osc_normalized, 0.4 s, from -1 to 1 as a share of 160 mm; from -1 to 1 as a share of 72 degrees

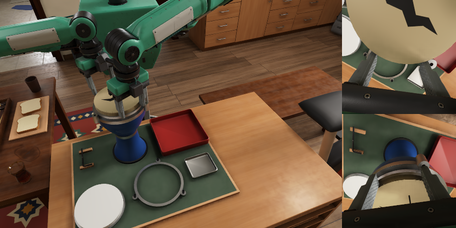R 417 -84 284, 7 5 -100, -51 86 1, 68. L 554 -3 285, -7 -4 -100, -51 86 0, 68. Base. Camera 1113 7 753, -72 14 -68, 23 97 -4

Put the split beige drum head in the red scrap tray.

[-0.002, -0.003, 0.108, 0.000, 0.000, 0.000, -0.21, -0.002, -0.003, 0.114, 0.000, 0.000, 0.000, -0.22, 0.000, 0.000, 0.000]
